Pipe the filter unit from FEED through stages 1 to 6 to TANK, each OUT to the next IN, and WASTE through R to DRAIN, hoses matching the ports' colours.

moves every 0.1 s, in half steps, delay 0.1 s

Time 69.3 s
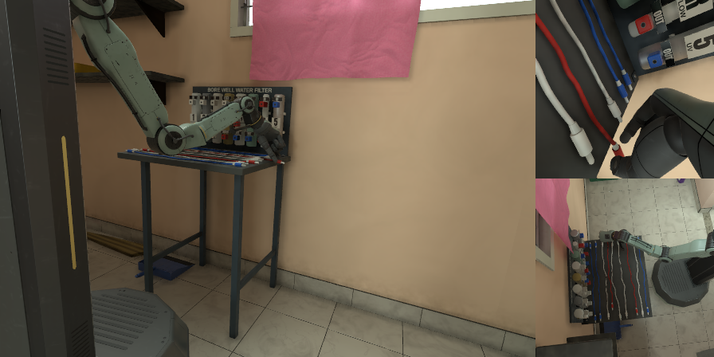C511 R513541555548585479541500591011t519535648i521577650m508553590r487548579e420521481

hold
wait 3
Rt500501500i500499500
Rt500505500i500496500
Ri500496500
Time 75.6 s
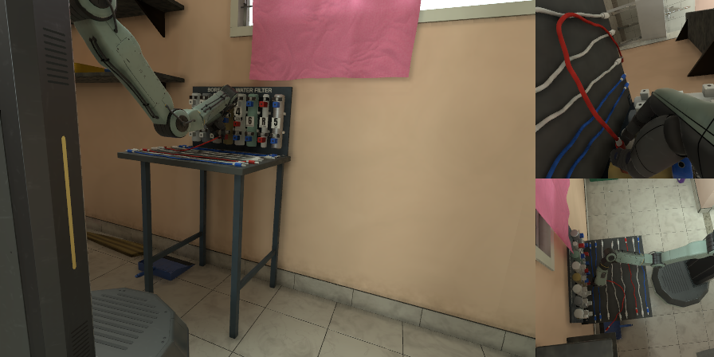C511 R442524617526577558409500541000t524543648i521570650m508554576r486552567e418508505

hold
Rt498516494
Rt498514495i503483494
Rt499507498i501492498
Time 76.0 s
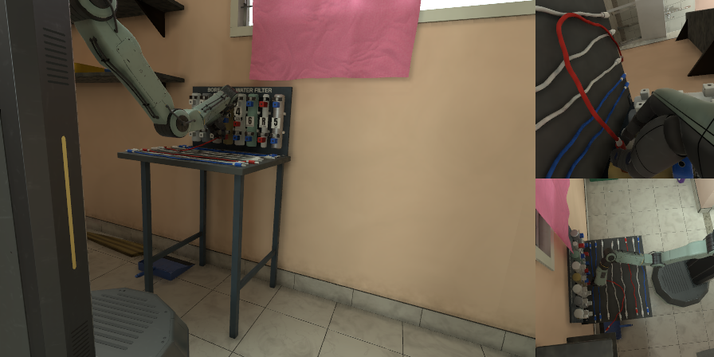C511 R442524617526577558409500541000t523543648i521570650m508554576r486552567e418508505

R504498502t501500500i500501500
R503498501
Rt500499500
R502500499i500500499
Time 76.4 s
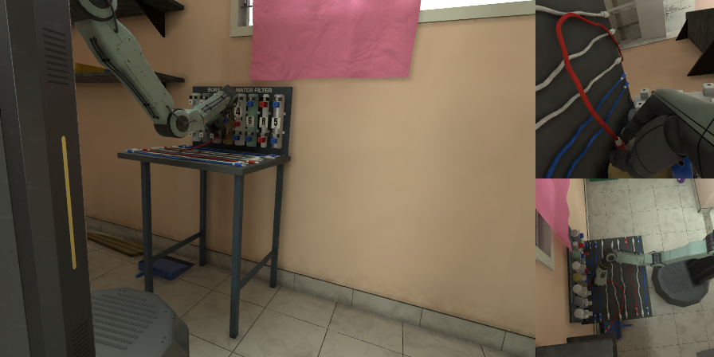C511 R442523617526577558409500541002t524542648i521572651m508554576r486552567e418508505

R499500498t500498500i500501500
R496500493t500497500i500502500
R493500488
R492500486500498500500t499499500i500502500m500500502r500499502
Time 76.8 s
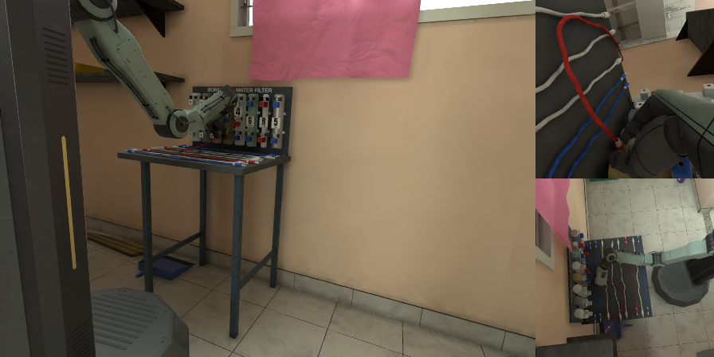C511 R442523615527577559409500541006t524539648i521574650m508554576r486552567e417509504

R492500486t497499500m500497505r501497507
R492502486m500499509r501497508
R493502488t497498501m500501506r500498508
R495500491m500500504r500499505
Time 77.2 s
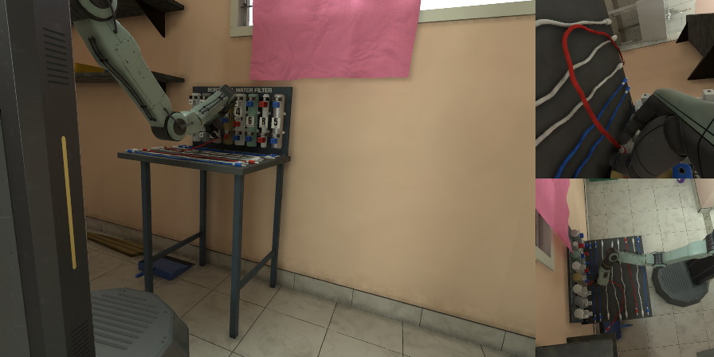C511 R440523613526576559409500541007t521538648i521576651m508553584r487549576e416511502

Rt499499500m499500503r500500503
Rr500500502
Rm500500503
Rt499501500i499498500m500500503
R502498499t499504500i500495500
